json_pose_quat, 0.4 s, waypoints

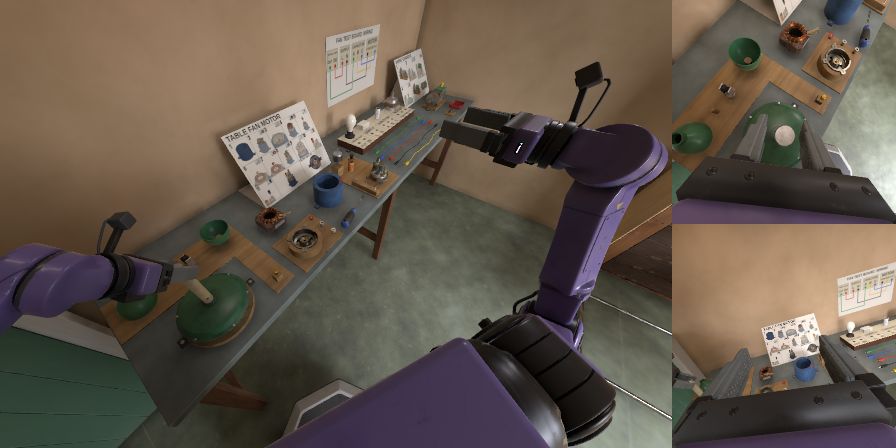R 405 -415 1244, 93 35 -7, 35 -93 -7, 94. L 483 172 1002, 44 -35 -83, -63 -78 0, 46. Base. Camera 121 -32 1431, 60 -27 -75, -41 -91 0
{"right": {"position": [0.405, -0.415, 1.244], "rotation": [0.145, -0.723, -0.108, -0.666], "gripper": 0.094}, "left": {"position": [0.483, 0.172, 1.002], "rotation": [0.096, 0.901, -0.318, 0.278], "gripper": 0.046}, "base": [0.000, 0.000, 0.000]}

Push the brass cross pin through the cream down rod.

{"right": {"position": [0.406, -0.415, 1.244]}, "left": {"position": [0.480, 0.175, 1.009], "rotation": [0.097, 0.901, -0.319, 0.278], "gripper": 0.045}}
